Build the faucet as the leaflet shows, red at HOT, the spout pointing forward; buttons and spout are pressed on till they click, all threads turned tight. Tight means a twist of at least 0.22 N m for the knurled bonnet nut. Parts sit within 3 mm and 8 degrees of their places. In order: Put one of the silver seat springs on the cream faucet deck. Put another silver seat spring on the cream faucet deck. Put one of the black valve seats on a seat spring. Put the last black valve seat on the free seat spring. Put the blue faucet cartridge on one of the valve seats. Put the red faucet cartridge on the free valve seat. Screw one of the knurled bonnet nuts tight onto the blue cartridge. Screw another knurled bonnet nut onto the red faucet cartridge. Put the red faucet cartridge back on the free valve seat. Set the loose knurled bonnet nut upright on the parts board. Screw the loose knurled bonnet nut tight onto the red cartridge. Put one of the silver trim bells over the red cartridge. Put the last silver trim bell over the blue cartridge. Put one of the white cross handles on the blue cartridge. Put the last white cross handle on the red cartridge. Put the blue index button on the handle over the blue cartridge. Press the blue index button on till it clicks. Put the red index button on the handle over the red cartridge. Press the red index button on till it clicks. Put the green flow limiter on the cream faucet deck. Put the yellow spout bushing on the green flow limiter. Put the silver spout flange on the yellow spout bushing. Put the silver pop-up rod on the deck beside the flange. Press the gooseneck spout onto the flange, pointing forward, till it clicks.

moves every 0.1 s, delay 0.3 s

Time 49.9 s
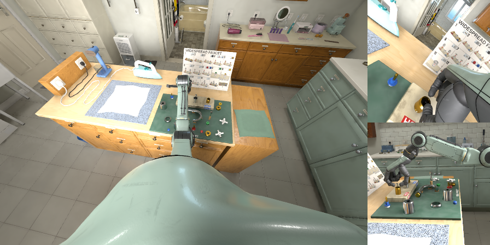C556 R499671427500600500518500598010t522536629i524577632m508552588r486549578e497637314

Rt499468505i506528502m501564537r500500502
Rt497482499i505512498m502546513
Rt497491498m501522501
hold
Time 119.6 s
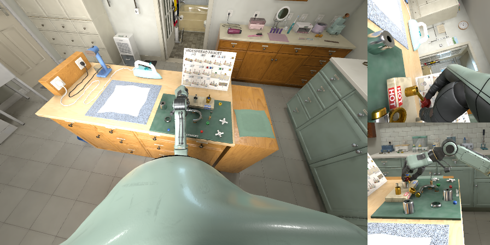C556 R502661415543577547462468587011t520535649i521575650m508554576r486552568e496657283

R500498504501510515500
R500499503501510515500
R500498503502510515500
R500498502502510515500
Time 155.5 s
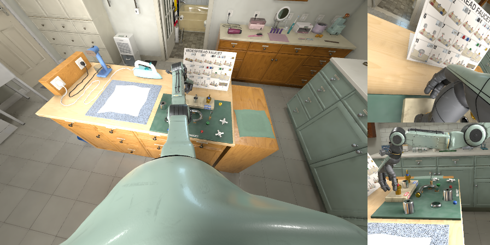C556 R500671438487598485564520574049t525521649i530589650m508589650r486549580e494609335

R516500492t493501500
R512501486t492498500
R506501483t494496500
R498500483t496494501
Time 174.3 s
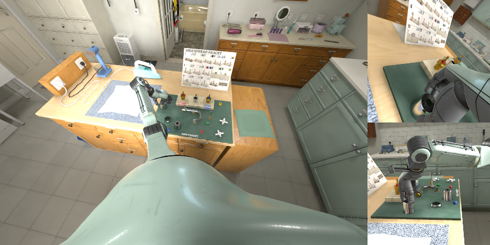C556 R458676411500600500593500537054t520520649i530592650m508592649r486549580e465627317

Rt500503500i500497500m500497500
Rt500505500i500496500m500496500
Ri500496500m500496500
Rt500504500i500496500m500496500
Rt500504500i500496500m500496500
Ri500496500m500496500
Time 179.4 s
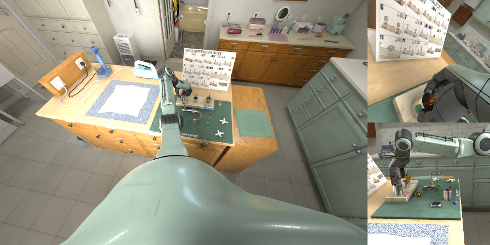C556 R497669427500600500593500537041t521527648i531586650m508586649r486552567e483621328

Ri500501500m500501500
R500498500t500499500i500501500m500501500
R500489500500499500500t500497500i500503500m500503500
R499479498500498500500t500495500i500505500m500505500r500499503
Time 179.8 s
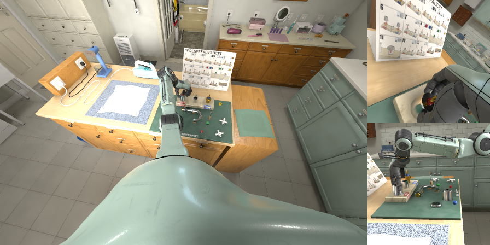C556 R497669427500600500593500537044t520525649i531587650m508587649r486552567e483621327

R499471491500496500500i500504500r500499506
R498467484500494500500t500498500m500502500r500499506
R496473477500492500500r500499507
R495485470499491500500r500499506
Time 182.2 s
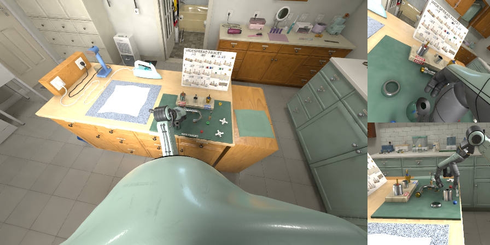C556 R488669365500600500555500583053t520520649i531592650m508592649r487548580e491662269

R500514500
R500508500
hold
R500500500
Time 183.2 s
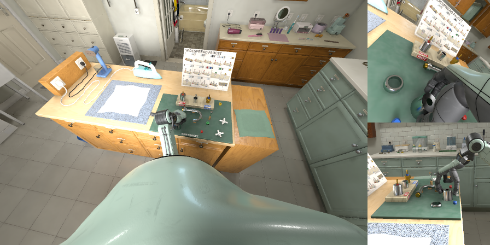C556 R488676365500600500555500583050t520522649i531591650m508591649r487548580e492663265

Rt500499500i500499500m500496501
Rt500501500i500498500m500500501
Rt501507499i499496499m500499499r500500499
Rt501514497i499493498m500497498r500500496
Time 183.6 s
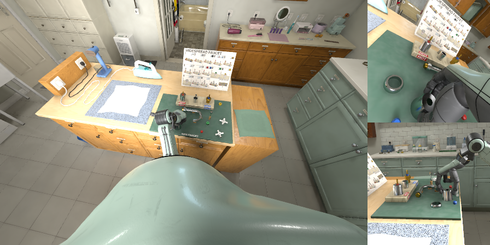C556 R488676365500600500555500583044t519524649i531586650m508587650r487548580e492663265

Rt501518496i499492498m500494497
R501499501t501516497m500494498r500500496
R506495506i499491498m500493498r500500497
R513490512r500500497
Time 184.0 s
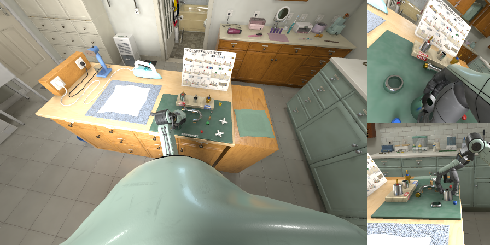C556 R488676365500600500555500583042t519526648i531586650m508587649r487548577e492663265

R522485520t502515497r500500497
R529481526r500501497
R533478530
R535477531r500501497
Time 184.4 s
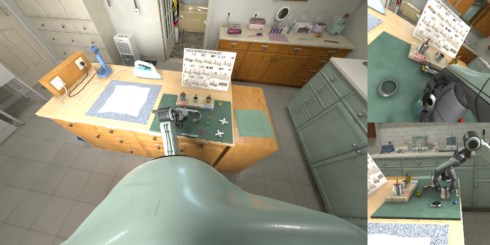C556 R493672370500600500555500583041t519526648i531585650m508586649r487548573e492661271

R535476532
R535477532
R535478532r500501498
R536478532
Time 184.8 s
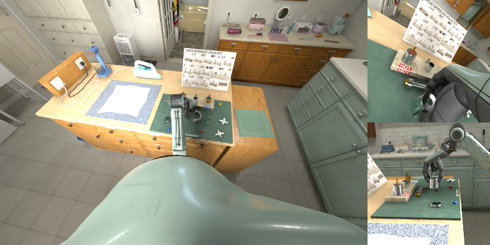C556 R508663384500600500555500584041t519526648i531585650m508586649r487550570e496656287

R536478532
R536479533
R536481533t503515497r500501500
R536482533
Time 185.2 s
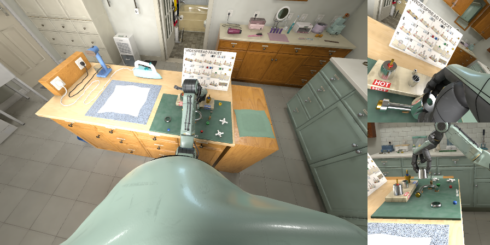C556 R524653398500600499555501583041t519526648i531585650m508586649r486551568e503647302

R534486531
R530491527
R521499520
R511505512
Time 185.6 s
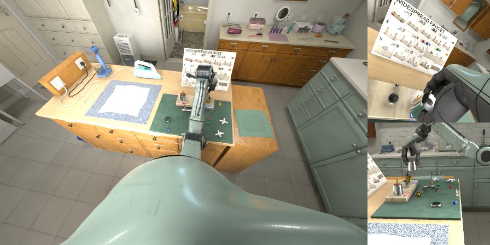C556 R540646413500600499555501583041t520526648i531585650m508586649r486551568e512635315

R504506504
R500504500
hold
hold
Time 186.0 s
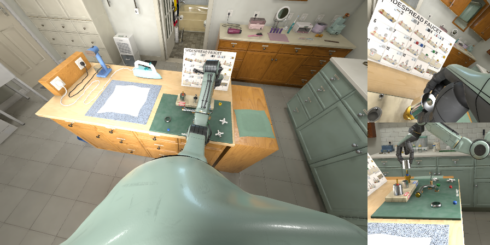C556 R546647419500600500555500583041t520526648i531585650m508586649r486551568e515631318

hold
R500502501
R500506501
R499511500
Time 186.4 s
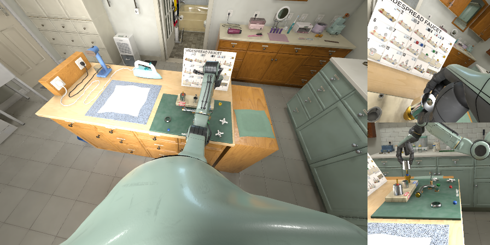C556 R546647419500600500555500583041t520526648i531585650m508586649r486551568e515631318

R499515500
R500520500
R500525499
R500526500
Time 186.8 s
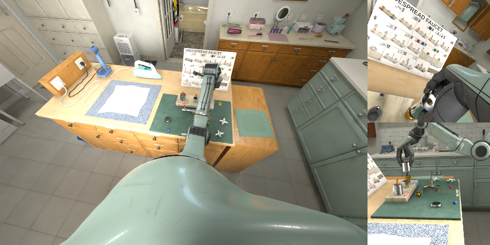C556 R546652419500600500555500583041t520526648i531585650m508586649r486551568e515633317

R500524500
R500519499
R500514499
R500510500
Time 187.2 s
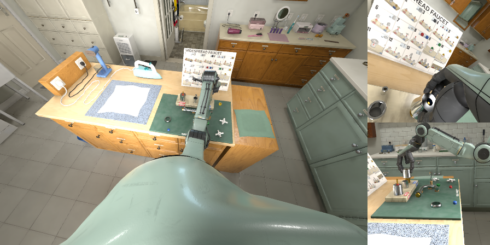C556 R546663419500600500555500583041t520526648i531585650m508586649r486551568e514636313

R500508500
R500505500
R500503500
hold
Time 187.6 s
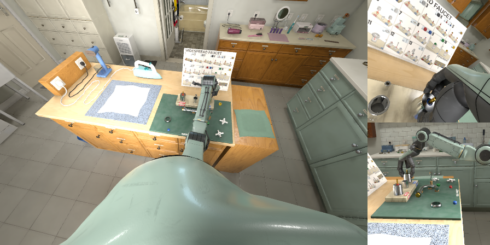C556 R546668419500600500555500583041t520526648i531585650m508586649r486551568e513638312

hold
R500501500t501512498i499493499m500495499
Rt500504500i500498500m500498500
Rt500499500i500501500m500501500
hold
Rt500499500i500501500m500501500
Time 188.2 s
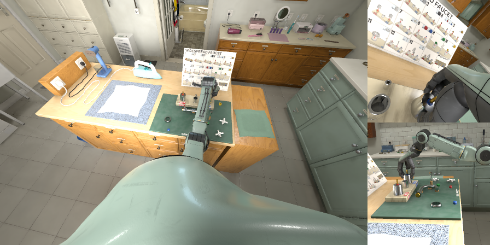C556 R546669419500600500555500583042t520526649i531586650m508586649r486551568e513638312

R500498499i500501500m500501500
R500490499t500497500i500503500m500503500
R500480499i500504500m500504500
R501468495m500503500r500499501
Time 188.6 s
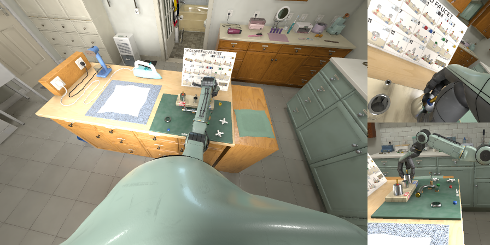C556 R546669419500600500555500583045t520523649i531587650m508588649r486551568e513638312

R503464486m500501500r500498506
R506471471r500497508
R508484458499499501500i499501500r500498508
R510498451r500499506
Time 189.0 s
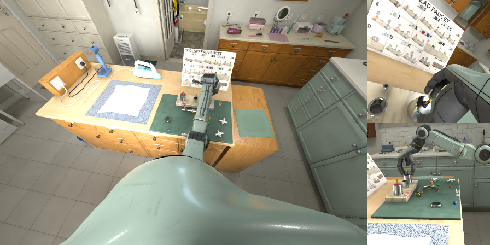C556 R547659417500600501555499583051t520521649i531591650m508591649r487551568e514637313

R511508449r500500504
R510515450
R510518451499499500500m500501500
R510521452r500500501
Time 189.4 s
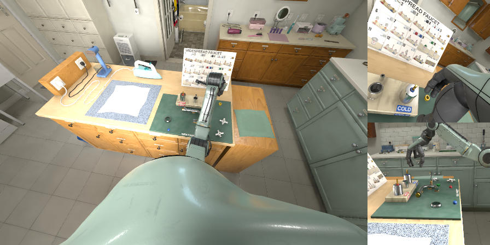C556 R551653399500600501555499584052t520521649i531592650m508591649r487548578e516646301

R510523452
R510525453
R509525455
R508524459
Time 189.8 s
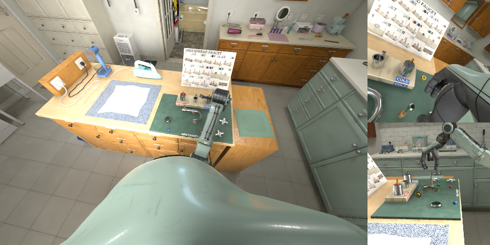C556 R555661378500600501554499584052t520521649i530592650m508592649r487548579e514656283

R507522464
R505517474
R504511483
R502507492
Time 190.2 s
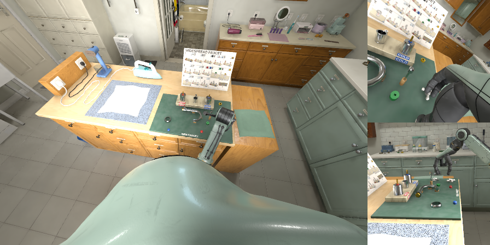C556 R559672359500600501554500584052t520521649i530592650m508592649r487548580e510662266

R500504498
hold
R500500500500499500500
R500500500
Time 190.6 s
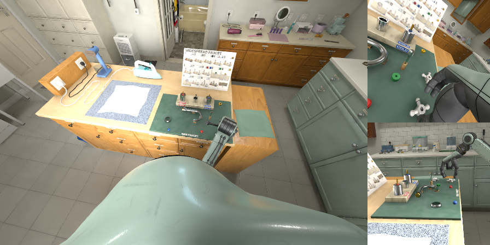C556 R560677352500600500554500584052t520521649i530592650m508592649r487548580e508663262

hold
Rt500502500i500498500m500499500
R500501500t500505500i500495500m500496500
R500502500
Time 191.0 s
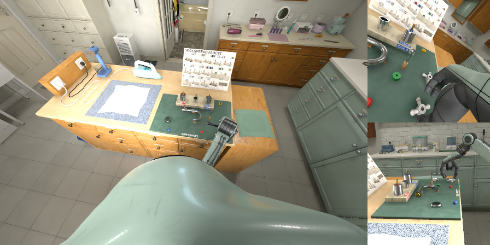C556 R560677352500600500553500585052t520521649i530592650m508592649r487548580e508663262

R500506500t500504500i500496500m500496500
R500510500t500504500
R500512500t501514498i500493499m499494499r500500497
R500511500t499500500i500499500m500500501r500501500
R500507499t500497500i500501500m500500501r500500501
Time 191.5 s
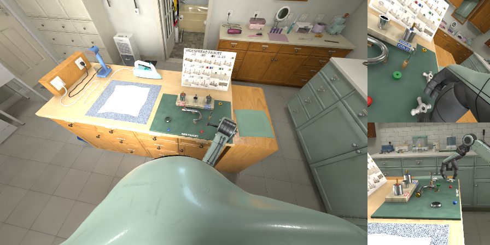C556 R560679352500600500553500585042t520526649i530586650m508587649r487548580e507663261

R500502500r500500502
hold
Rt500499500
Rt500502500i500499500m500497499
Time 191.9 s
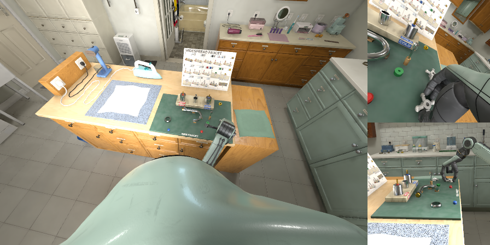C556 R561682352500600500553500585040t520527649i530585650m508586650r487549580e506663259

Rt500505500i500496500m500494499
Rm500494500
Rt500504500i500496500m500495500
Rt500504500i500495500m500496500
Rt500499500m500499500
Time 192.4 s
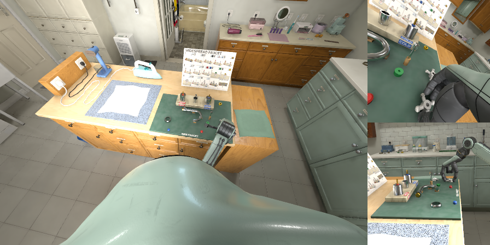C556 R561682352500600500553500585035t520529649i530584650m508583649r487549580e506663259

Rt500501500i500500499m500499500
Rt500506499i500499499m500498499r500500498
Rt501509498m500497499r500500496
Ri500498500
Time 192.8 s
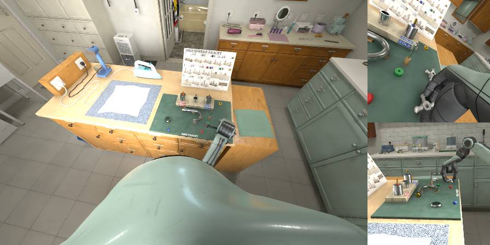C556 R561682352500600500553500585032t520529649i531580650m508580650r487549580e506663259

R500499500500501500500i500497500m500496499r500500496
R499491501t500506499i500496500r500500497
R499481503500501500500r500500497
R498470510500503500500i499496499r500500497
